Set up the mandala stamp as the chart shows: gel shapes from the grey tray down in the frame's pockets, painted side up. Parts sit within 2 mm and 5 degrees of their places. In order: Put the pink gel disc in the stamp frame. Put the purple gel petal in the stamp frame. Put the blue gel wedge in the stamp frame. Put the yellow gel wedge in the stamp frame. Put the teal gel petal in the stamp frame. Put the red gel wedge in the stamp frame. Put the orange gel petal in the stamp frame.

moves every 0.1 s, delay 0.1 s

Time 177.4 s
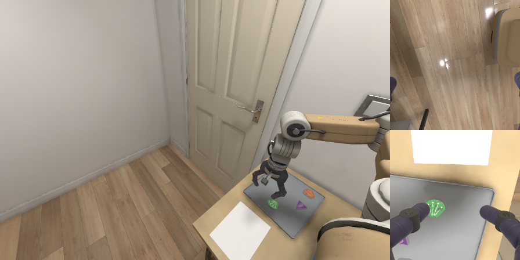C536 R571637337500600500435500576055t500464646i500536646e614549312 L352586176500600500587500550126t500575646i500426647e384502217 E470535

hold
hold
hold
hold
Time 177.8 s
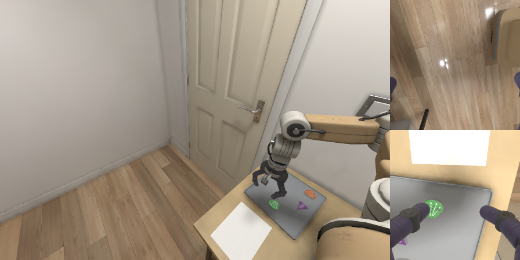C536 R571637337500600500435500576055t500464646i500536646e614549313 L352586176500600500587500550126t500575646i500426647e384502218 E470535

hold
hold
hold
R509501501500502500500
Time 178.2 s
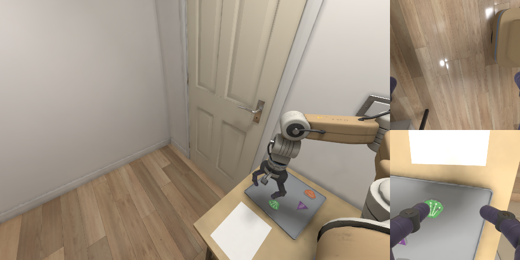C536 R571637337500600500435500576055t500464646i500536646e614550313 L352586176500600500587500550126t500575646i500426647e384502218 E470535

R520504503500505500500
R533507505500508500500
R542510507500509500500
R547511509501510500500
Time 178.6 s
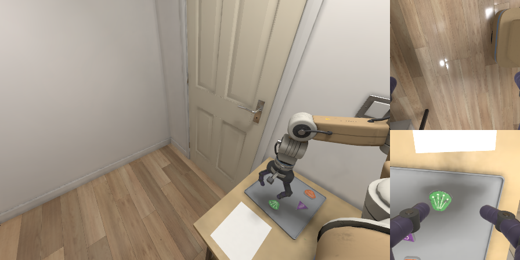C536 R580639339500600500442500581055t500464646i500536646e617549309 L352586176500600500587500550126t500575646i500426647e384502218 E470535

R551512509501510500500
R551511509500510500500
R550511509500510500500
R549511509501510500500
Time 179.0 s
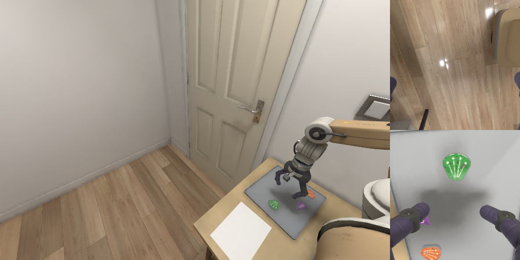C536 R600645343500600499454500589055t500464646i500536646e621547303 L352586176500600500587500550126t500575646i500426647e384502218 E470535

R551512509501510500500
R551512509501510499500
R551513509501510499500
R547514509501510499500
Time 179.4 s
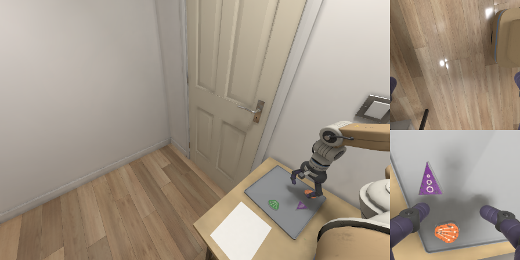C536 R621650347500600500467500594055t500464646i500536646e621547303 L351586176500600500587500550126t500575646i500426647e384502218 E470535

R544516508501510499500
R534517506500508499500
R523515504500506500500
R511509502501504500500
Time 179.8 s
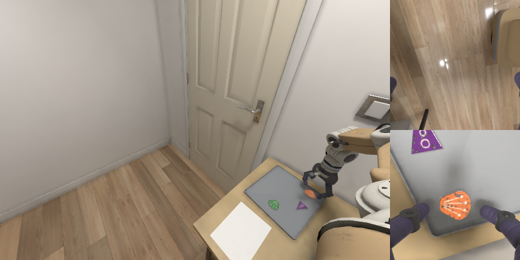C536 R637657350499600499479500598055t500464646i500536646e616555309 L351586176500600500587500550126t500575646i500426647e383502218 E470535

R504502500501502499500
hold
hold
hold
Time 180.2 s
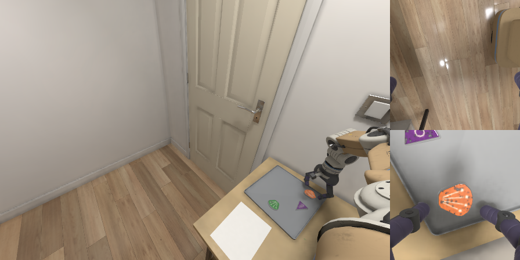C536 R639659351500600500481500598055t500464646i500536646e613558311 L352586176500600500587500550126t500575646i500426647e383502218 E470535

hold
R499499499
hold
R499499499
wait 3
R500503499
R500509499500501500500
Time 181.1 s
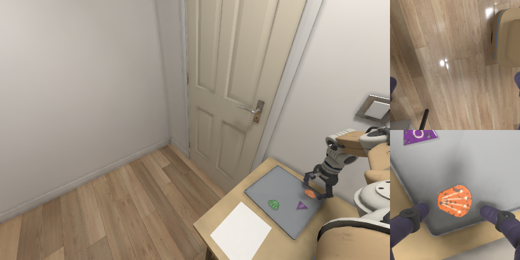C536 R639659351500600500481500598055t500464646i500536646e613558311 L351586176500600500587500550126t500575646i500426647e384502218 E470535

R499511498
R499511498
R500508499
R500505499
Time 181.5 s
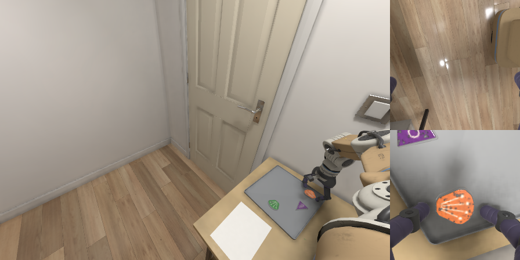C536 R639664351500600500482500598055t500464646i500536646e611562312 L351586176500600500587500550126t500575646i500426647e384502218 E470535

hold
hold
hold
hold
Rt500505500i500495500
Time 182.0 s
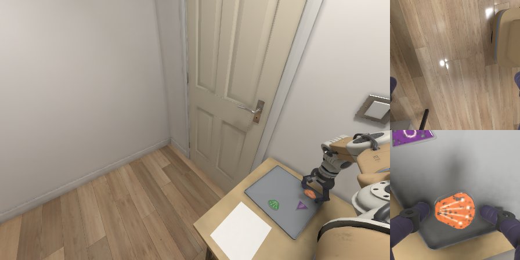C536 R639666351500600500482500598055t500464646i500536646e610564312 L352586176500600500587500550126t500575646i500426647e384502218 E470535

hold
Rt500505500i500495500
Rt500505500i500495500
Rt500505500i500495500
R500499499t500502500i500497500
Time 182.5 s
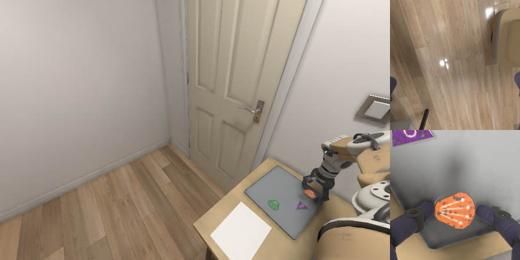C536 R639666351500600500482500598044t500470646i500531647e610564312 L352586176500600500587500550126t500575646i500426647e384502218 E470535

Rt500505498i500492498
Rt500508498i500487497
Rt500509498i500487497
Rt500510498i500486497
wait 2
R500492499
R499484499500499500500
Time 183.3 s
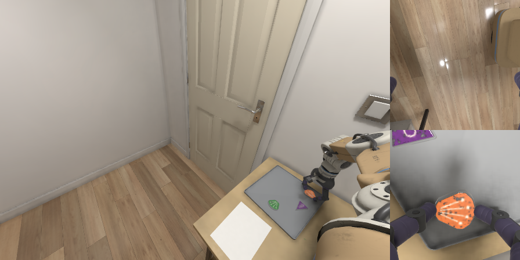C536 R639666351500600500482500598041t500471646i500529646e610564312 L352586176500600500587500550126t500575646i500426647e384502218 E470535

R495471498500495500500
R488464495500489500500
R473466489500483500500
R458475485500478500500
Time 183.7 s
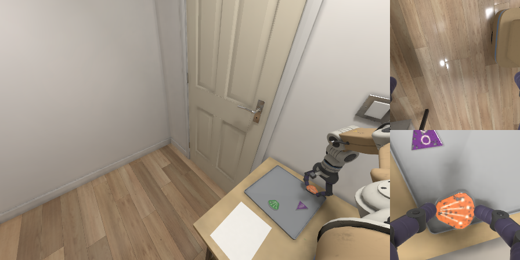C536 R636654350501600500472500596041t500471646i500529646e616554308 L352586176500600500587500550126t500575646i500426647e383502218 E470535

R449482483499476501500
R446486483499476501500
R447489483499477501500
R446489483500477501500
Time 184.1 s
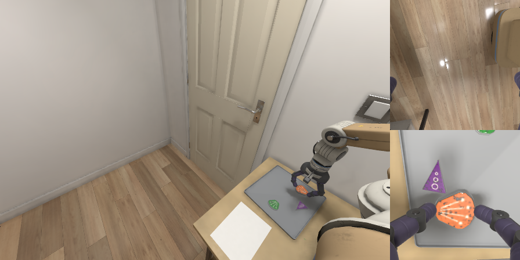C536 R615648344501600500442500582041t500471646i500529646e622546301 L351586176500600500587500550126t500575646i500426647e384502218 E470535

R447490483500477501500
R446489483499477501500
R446489482499476500500
R447489483499477500500
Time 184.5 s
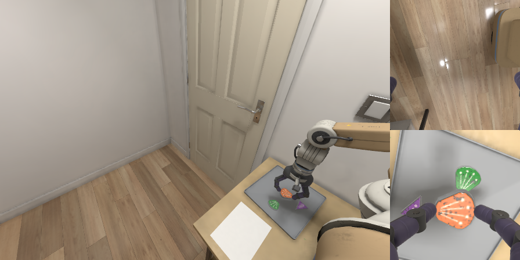C536 R593644337500600500419500558041t500471646i500529646e622545301 L351586176500600500587500550126t500575646i500426647e384502218 E470535

R449490483499477501500
R451491484499477501500e482510524
R460492487500480500500e482507523
R470493491500485500500
